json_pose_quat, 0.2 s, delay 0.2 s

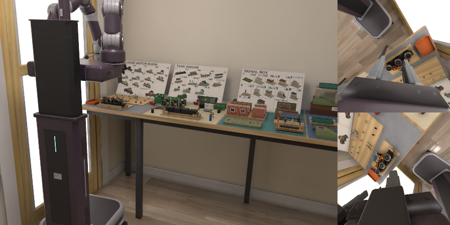R 327 -86 201, 41 15 -90, -66 -63 -41, 0. L 355 64 206, 0 0 -100, 80 60 0, 47. Base. Camera -1372 -926 507, 92 28 -26, 30 -95 3
{"right": {"position": [0.327, -0.086, 0.201], "rotation": [0.155, -0.889, 0.399, -0.162], "gripper": 0.000}, "left": {"position": [0.355, 0.064, 0.206], "rotation": [0.002, 0.447, 0.895, -0.001], "gripper": 0.047}, "base": [0.000, 0.000, 0.000]}

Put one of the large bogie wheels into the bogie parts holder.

{"right": {"position": [0.337, -0.090, 0.197], "rotation": [0.156, -0.890, 0.400, -0.156]}, "left": {"position": [0.365, 0.059, 0.203], "rotation": [-0.005, 0.447, 0.895, 0.000]}, "base": [0.074, -0.034, 0.141]}
